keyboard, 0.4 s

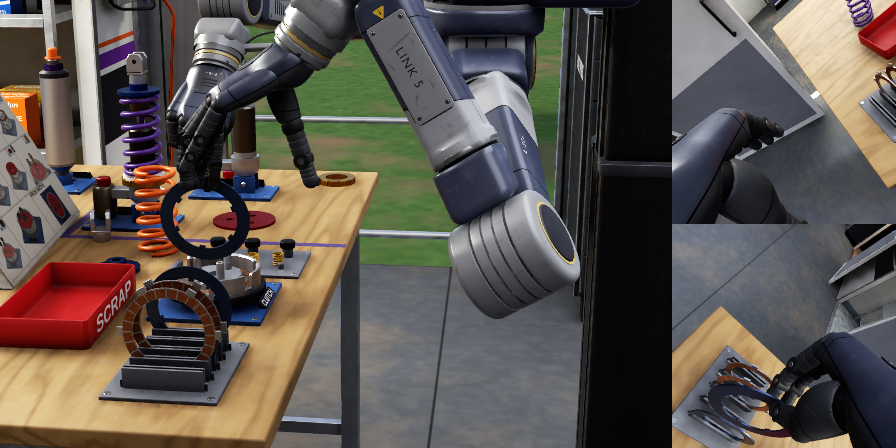R -166 354 1383, -15 99 8, -10 7 -99, 0, tips 15 40 123, 24 51 125, 6 52 125, -10 41 56, -22 42 51. L -86 275 1088, 0 100 0, 99 0 -15, 96, tips 15 12 123, 21 -106 124, 4 -106 125, -13 -107 122, -28 -104 102. Base. Camera 603, 0 29 96, 100 1 0

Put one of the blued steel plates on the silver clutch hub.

R> d13 f1 w41 i12 q9 j3 ring 0 1 -1
